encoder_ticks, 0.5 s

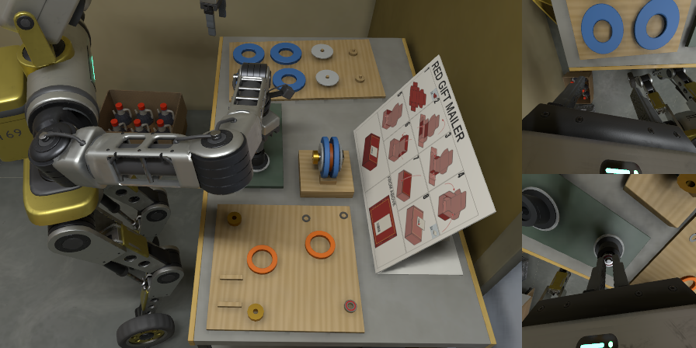R joints 106 33 -112 104 -80 74 41, 426 -118 92, 1 0 -100, 45 -90 0, 14. L joints 112 62 -111 101 -80 87 4, 440 323 141, 0 0 -100, -54 -84 0, 83. Torso joints 416. Base. Camera 234 -788 909, 17 57 -80, 96 -29 0
3256,2420,774,3236,1138,2892,2518,14,3324,2756,784,3191,1134,3036,2090,83,416,0,0,2048

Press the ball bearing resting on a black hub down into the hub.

3230,2408,749,3227,1114,2862,2751,14,3323,2752,784,3185,1135,3036,2088,83,415,0,0,2048
